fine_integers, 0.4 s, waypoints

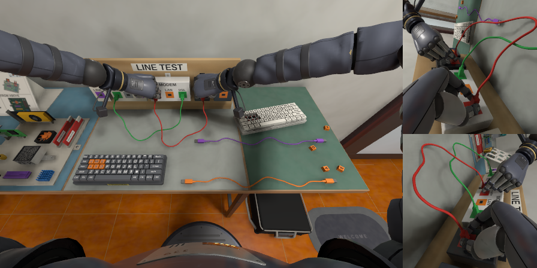R 603 -6 124, 62 6 -78, -9 100 1, 0, tips 17 37 124, 17 59 126, 6 45 63, -10 43 56, -22 42 51. L 601 181 124, 61 -9 -78, 13 99 -1, 0, tips 19 -37 124, 16 -59 126, 7 -45 63, -10 -43 56, -22 -42 51. Base. Head 0 54. Camera 116 0 535, 59 0 -80, 0 -100 0
60289,-575,12415,-1132,24632,488,33,1724,3690,12424,1676,5914,12621,633,4532,6321,-995,4326,5588,-2203,4151,5126,60103,18057,12361,1550,24688,-671,0,1853,-3706,12373,1553,-5907,12624,662,-4495,6322,-987,-4277,5590,-2235,-4208,5082,0,0,0,10,9402

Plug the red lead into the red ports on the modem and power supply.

61351,-690,11871,-1084,24615,443,0,1836,6566,11150,2111,2936,11225,633,4517,6340,-1003,4341,5548,-2170,4152,5135,61261,18255,11957,1465,24653,-585,35,1627,-6290,11177,2155,-2895,11222,656,-4489,6384,-993,-4286,5572,-2191,-4163,5127,0,0,0,12,9398
